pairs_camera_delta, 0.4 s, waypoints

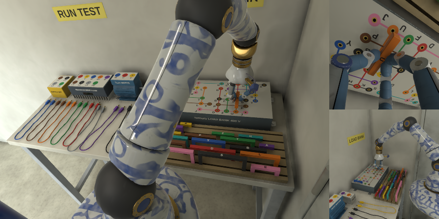R 268 -44 813, 11 72 69, -96 -11 27, 5, tips 0 -14 145, 4 7 143, -5 7 142. Base. Camera 645, -17 -72 -67

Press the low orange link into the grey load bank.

position x=-1 y=+3 z=+1 rotation rx=-0.3 ry=+0.6 rz=-1.5 grip=+39 thumb thumb_x=+0 thumb_y=+37 thumb_z=-29 index index_x=-35 index_y=-24 index_z=-43 middle middle_x=+34 middle_y=-24 middle_z=-38 | base forward=+0 left=+0 turn_left=+0.0
